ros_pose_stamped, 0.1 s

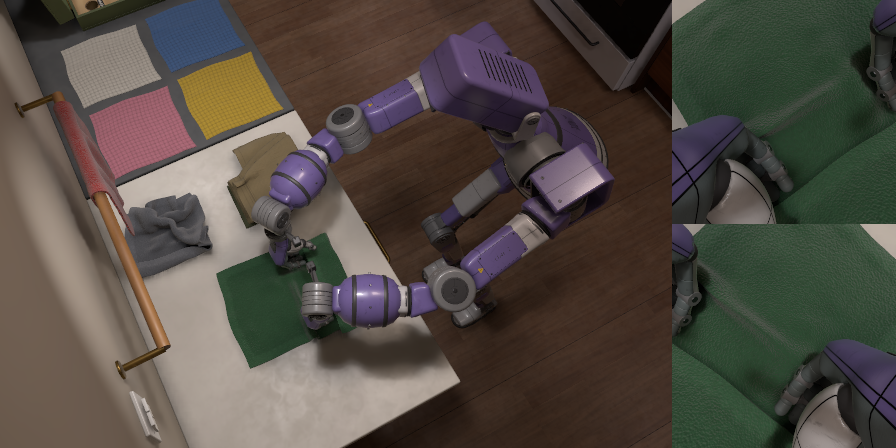R 582 -67 835, -69 9 -72, 73 10 -68, 36, tips 15 21 125, 21 73 126, 4 72 124, -12 73 122. L 583 84 834, -68 -8 -73, -73 11 67, 35, tips 15 -21 124, 21 -72 126, 4 -71 124, -13 -73 122. Base. Camera 823 574 2415, -20 -39 -90, -89 46 0
right_pose: {position: {x: 0.5824, y: -0.0666, z: 0.8355}, orientation: {x: -0.634, y: -0.677, z: 0.218, w: 0.304}}
right_gripper: {position: 0.0361}
right_thumb: {thumb_x: 0.0146, thumb_y: 0.0214, thumb_z: 0.1246}
right_index: {index_x: 0.0208, index_y: 0.0727, index_z: 0.1258}
right_middle: {middle_x: 0.0044, middle_y: 0.0725, middle_z: 0.1244}
right_ring: {ring_x: -0.0122, ring_y: 0.0726, ring_z: 0.1218}
left_pose: {position: {x: 0.5828, y: 0.0845, z: 0.8344}, orientation: {x: 0.632, y: -0.681, z: -0.218, w: 0.299}}
left_gripper: {position: 0.0353}
left_thumb: {thumb_x: 0.0152, thumb_y: -0.0214, thumb_z: 0.1241}
left_index: {index_x: 0.0208, index_y: -0.0721, index_z: 0.1256}
left_middle: {middle_x: 0.0043, middle_y: -0.0713, middle_z: 0.1244}
left_ring: {ring_x: -0.0126, ring_y: -0.0728, ring_z: 0.1217}
base: {forward: 0.0000, left: 0.0000, turn_left: 0.000}

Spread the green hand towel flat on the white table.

right_pose: {position: {x: 0.5905, y: -0.0668, z: 0.8345}, orientation: {x: -0.634, y: -0.677, z: 0.219, w: 0.304}}
right_gripper: {position: 0.0380}
right_thumb: {thumb_x: 0.0147, thumb_y: 0.0213, thumb_z: 0.1246}
right_index: {index_x: 0.0207, index_y: 0.0727, index_z: 0.1258}
right_middle: {middle_x: 0.0034, middle_y: 0.0765, middle_z: 0.1254}
right_ring: {ring_x: -0.0124, ring_y: 0.0723, ring_z: 0.1220}
left_pose: {position: {x: 0.5904, y: 0.0852, z: 0.8334}, orientation: {x: 0.632, y: -0.681, z: -0.219, w: 0.300}}
left_gripper: {position: 0.0383}
left_thumb: {thumb_x: 0.0154, thumb_y: -0.0216, thumb_z: 0.1239}
left_index: {index_x: 0.0207, index_y: -0.0723, index_z: 0.1257}
left_middle: {middle_x: 0.0042, middle_y: -0.0777, middle_z: 0.1260}
left_ring: {ring_x: -0.0126, ring_y: -0.0738, ring_z: 0.1218}
base: {forward: 0.0001, left: 0.0000, turn_left: 0.000}
